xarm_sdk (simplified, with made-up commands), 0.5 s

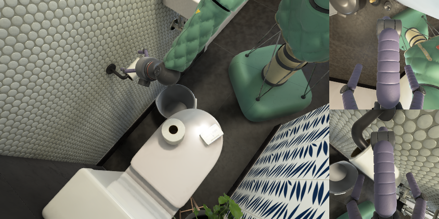R 51 -869 769, -62 -46 -64, -51 -39 77, 102. L 430 180 994, 0 0 -100, 0 -100 0, 102. Camera 493 -793 1460, -32 0 -95, 21 98 -7
right.set_servo_cartesian([51.4, -868.8, 769.1, 129.9, 0.3, -53.1])
right.set_gripper_position(850)
left.set_servo_cartesian([430.0, 180.1, 993.6, -179.9, 0.1, 0.0])
left.set_gripper_position(850)

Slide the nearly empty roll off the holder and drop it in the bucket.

right.set_servo_cartesian([43.0, -874.8, 760.5, 129.8, 0.3, -52.4])
right.set_gripper_position(558)
left.set_servo_cartesian([430.2, 180.0, 993.6, -180.0, 0.1, 0.0])
